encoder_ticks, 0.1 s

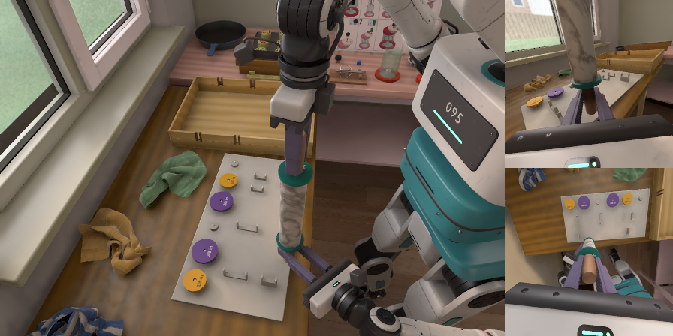R joints 136 -7 -119 56 -33 93 85, 458 47 382, -1 1 -100, -54 -84 0, 27. L joints -5 20 -11 109 86 -49 113, 457 45 86, 48 -86 -18, -87 -48 0, 27. Torso joints 390. Base. Camera 582 450 808, -8 -68 -73, -99 14 -3
3601,1964,689,2687,1672,3106,3015,27,1993,2278,1928,3290,3027,1491,3333,27,390,0,0,2048

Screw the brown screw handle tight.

3628,1954,640,2698,1723,3083,3300,25,1991,2278,1930,3293,3032,1493,3329,14,390,0,0,2048
